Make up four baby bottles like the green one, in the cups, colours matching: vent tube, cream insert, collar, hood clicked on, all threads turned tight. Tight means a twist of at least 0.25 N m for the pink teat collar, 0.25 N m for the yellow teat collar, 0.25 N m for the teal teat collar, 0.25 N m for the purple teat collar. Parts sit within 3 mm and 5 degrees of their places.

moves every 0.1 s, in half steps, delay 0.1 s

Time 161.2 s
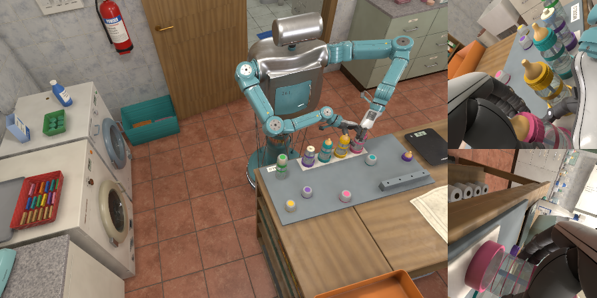C550 R649780484534547419592501539045t515516624i521577626m504576626e541752494 L649766483500600500574500568038t516481624i522428625m504426625e702702558

L502502499500592500500
L500502500500602500500
L500502500500606500500
L500502500500608500500
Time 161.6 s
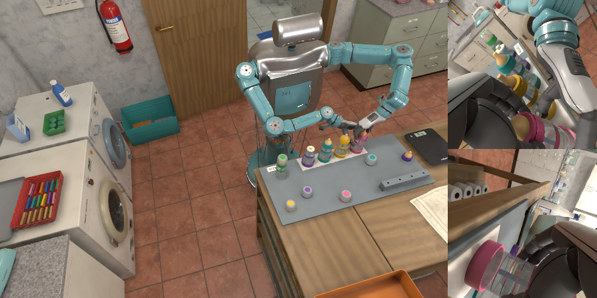C550 R649780483534547419592501539045t515516624i521577626m504576626e541752494 L649766483500600500600500503038t517481624i522428625m504426625e698708545

L499502498502608499500e447500407
L498502499502608499500t499487498i499508499m500505499
L499502498499608498500t499498500i500501500m500501500
L500502500501592498500t499501500i500499500m500499500
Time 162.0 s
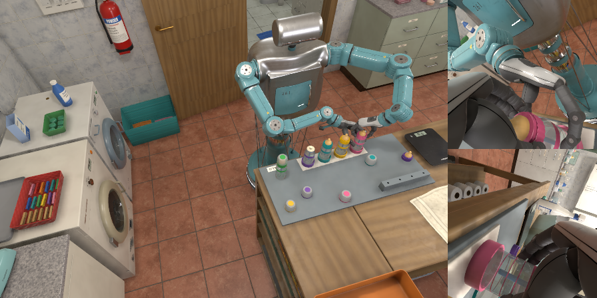C550 R649780484534547419592501539045t515516624i521577626m504576626e541752494 L649766482499600500579501439039t518481624i522428625m504426625e687708528

L500502500501552498500t499501500i500499500m500498500
L500500500501502498500t499502500i500499500m500498500e497494497
L501500502501448498500t499502500i500499500m500497500e524492526
L501502502499410498500t498506500i500493500m500494500
